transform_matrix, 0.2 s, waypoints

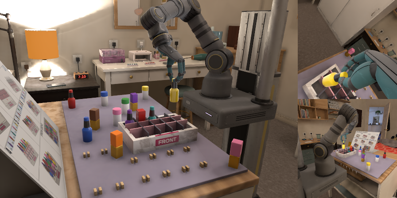R 380 168 190, 0 0 -100, -29 96 0, 9, tips 12 29 104, 19 51 103, 3 50 101. Base. Camera 767 843 377, -38 -87 -32, -92 39 2
matrix: -0.958 -0.285 -0.002 0.380 -0.285 0.958 -0.002 0.168 0.002 -0.001 -1.000 0.190; gripper: 0.009; thumb: 0.012 0.029 0.104; index: 0.019 0.051 0.103; middle: 0.003 0.050 0.101
base: 0.000 0.000 0.000

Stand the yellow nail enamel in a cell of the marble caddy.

matrix: -0.958 -0.285 0.023 0.380 -0.285 0.958 0.001 0.168 -0.022 -0.006 -1.000 0.174; gripper: 0.000; thumb: 0.012 0.036 0.102; index: 0.018 0.048 0.102; middle: 0.004 0.046 0.099
